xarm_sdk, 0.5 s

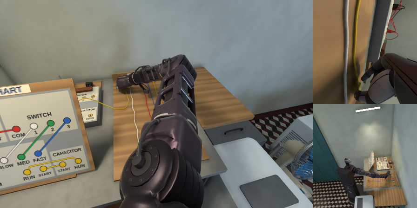R 371 -701 24, 49 -64 -59, 80 60 0, 12, tips 12 22 104, 13 56 106, 6 37 62, -8 34 55, -18 33 50. Base. Head -80 42. Camera 64 -86 484, 13 -73 -67, -98 -17 0
arm.set_servo_cartesian([370.5, -701.5, 23.7, 179.9, 53.9, 127.0])
arm.set_gripper_position(123)
arm.move_thumb(12.2, 22.1, 104.2)
arm.move_index(12.7, 56.2, 105.6)
arm.move_middle(5.5, 36.6, 62.0)
arm.move_ring(-7.9, 33.5, 55.0)
arm.move_little(-18.2, 33.1, 50.3)
base.move(0.0, 0.0, 0.0)
head.move(-80.0, 42.0)

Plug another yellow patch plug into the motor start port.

arm.set_servo_cartesian([369.3, -706.2, 22.3, 180.0, 55.6, 122.1])
arm.set_gripper_position(125)
arm.move_thumb(12.3, 22.2, 104.2)
arm.move_index(12.8, 55.9, 104.7)
arm.move_middle(5.5, 36.7, 62.2)
arm.move_ring(-7.9, 33.6, 54.2)
arm.move_little(-18.1, 33.1, 50.4)
base.move(0.0, -0.1, 0.0)
